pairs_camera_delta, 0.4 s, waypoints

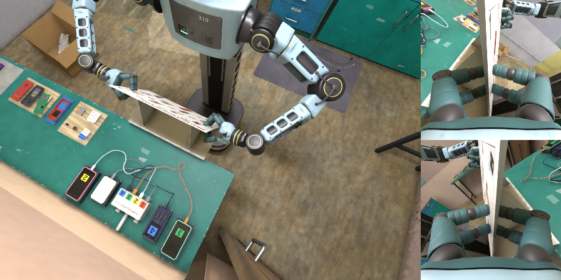R -308 -199 910, 85 51 12, -52 82 24, 0, tips 19 -7 108, 19 7 108, -19 7 108, -19 -6 108. L -27 -59 859, -84 -34 42, 28 -94 -20, 0, tips 19 8 108, 19 -6 108, -19 -7 108, -19 7 108. Base. Camera 1774, -1 -32 -95

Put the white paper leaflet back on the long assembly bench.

R: position x=-7 y=+37 z=+14 rotation rx=+0.1 ry=+0.1 rz=+0.1 grip=+1 thumb thumb_x=+0 thumb_y=+6 thumb_z=-5 index index_x=+0 index_y=-9 index_z=-7 middle middle_x=+0 middle_y=-9 middle_z=-8 ring ring_x=+0 ring_y=+6 ring_z=-4 | L: position x=-8 y=+37 z=+14 rotation rx=-0.2 ry=+0.0 rz=-0.1 grip=+1 thumb thumb_x=+0 thumb_y=-4 thumb_z=-2 index index_x=+0 index_y=+7 index_z=-6 middle middle_x=+0 middle_y=+9 middle_z=-8 ring ring_x=+0 ring_y=-9 ring_z=-7 | base forward=+0 left=+0 turn_left=+0.0
